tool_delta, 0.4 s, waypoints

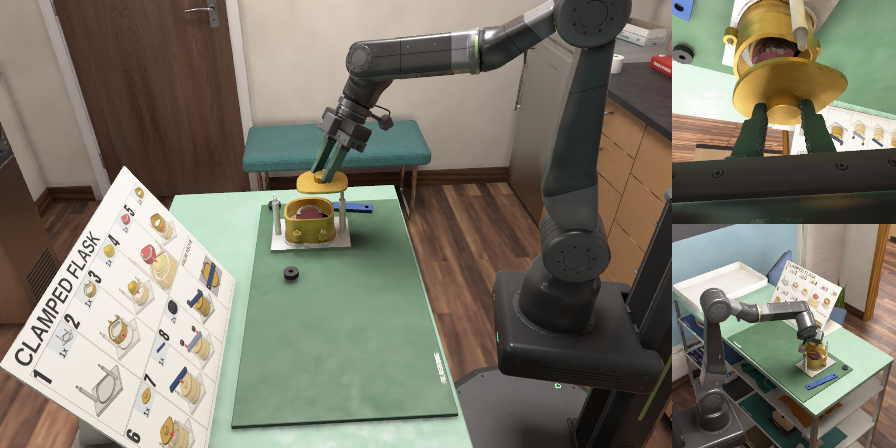R -37 489 902, -46 84 -28, 53 0 -85, 31. Base. Camera 652, -1 56 83, 100 2 0

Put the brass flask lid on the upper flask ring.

R502486551500499500469 B500500499
